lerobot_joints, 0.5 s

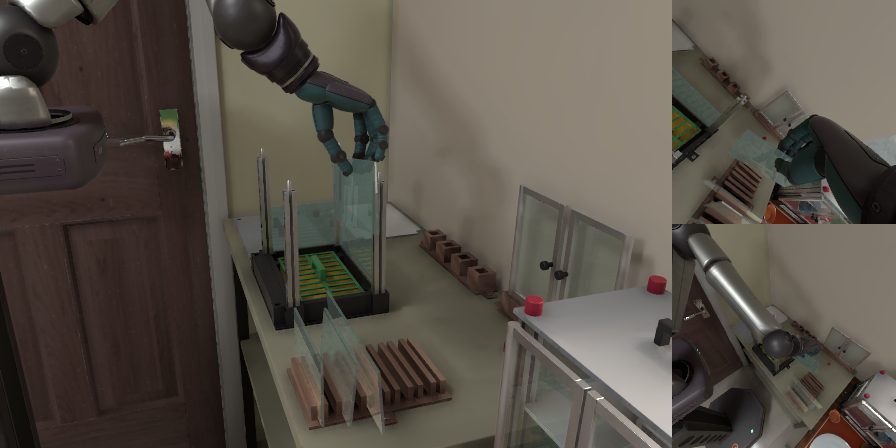R joints -22 52 -73 118 -69 -60 61, 493 -205 301, 12 -17 -98, 99 12 10, 0, tips 15 39 123, 22 55 125, 4 55 124, -13 57 122, -28 70 109. Torso joints 838. Base. Camera 245 -941 506, 27 90 -35, 96 -29 -1
{"j1.pos": -22.1, "j2.pos": 52.1, "j3.pos": -73.0, "j4.pos": 118.4, "j5.pos": -68.7, "j6.pos": -60.3, "j7.pos": 61.4, "grip.pos": 0, "thumb_x.pos": 14.7, "thumb_y.pos": 39.5, "thumb_z.pos": 123.3, "index_x.pos": 21.7, "index_y.pos": 54.6, "index_z.pos": 125.2, "middle_x.pos": 3.8, "middle_y.pos": 55.0, "middle_z.pos": 124.5, "ring_x.pos": -12.6, "ring_y.pos": 56.8, "ring_z.pos": 121.8, "little_x.pos": -27.6, "little_y.pos": 69.9, "little_z.pos": 109.4, "t1.pos": 838.4, "forward.pos": 0.0, "left.pos": 0.0, "turn_left.pos": 0.0}

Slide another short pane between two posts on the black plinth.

{"j1.pos": -20.5, "j2.pos": 48.8, "j3.pos": -74.5, "j4.pos": 112.3, "j5.pos": -84.2, "j6.pos": -74.1, "j7.pos": 52.3, "grip.pos": 0, "thumb_x.pos": 14.7, "thumb_y.pos": 45.9, "thumb_z.pos": 121.2, "index_x.pos": 20.6, "index_y.pos": 52.5, "index_z.pos": 124.7, "middle_x.pos": 4.0, "middle_y.pos": 53.5, "middle_z.pos": 123.8, "ring_x.pos": -12.6, "ring_y.pos": 56.6, "ring_z.pos": 121.7, "little_x.pos": -27.5, "little_y.pos": 70.2, "little_z.pos": 109.4, "t1.pos": 837.8, "forward.pos": 0.0, "left.pos": -0.1, "turn_left.pos": 0.0}
